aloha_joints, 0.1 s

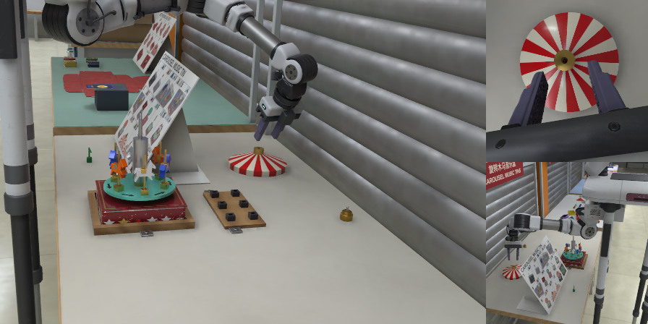R joints -33 103 115 96 87 93 14, 728 16 100, -14 49 -86, 96 28 0, 46. Torso joints 677. Base. Camera 206 -1377 509, 30 90 -31, 95 -29 7
[-0.575, 1.798, 2.012, 1.680, 1.515, 1.628, 0.249, 0.42, 0.677, 0.000, 0.000, 0.000]

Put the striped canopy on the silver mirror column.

[-0.581, 1.800, 2.011, 1.695, 1.524, 1.619, 0.261, 0.42, 0.677, 0.000, 0.000, 0.000]
